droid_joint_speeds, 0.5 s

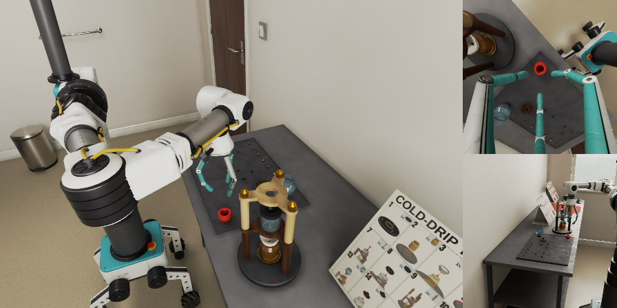R joints 125 82 -117 119 -85 91 111, 395 -349 918, 0 0 -100, -26 96 0, 59, tips 0 -36 199, 31 18 200, -31 18 199. Torso joints 289. Base. Camera 230 -982 1497, 25 78 -57, 94 -34 -5

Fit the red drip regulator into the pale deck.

[-0.19, -0.03, -0.12, -0.02, -0.16, -0.25, 0.02, 0.66, 0.000, 0.000, 0.000, 0.000, 0.000, 0.000, 0.000, 0.000, 0.000, 0.001, 0.000, 0.000, 0.000]
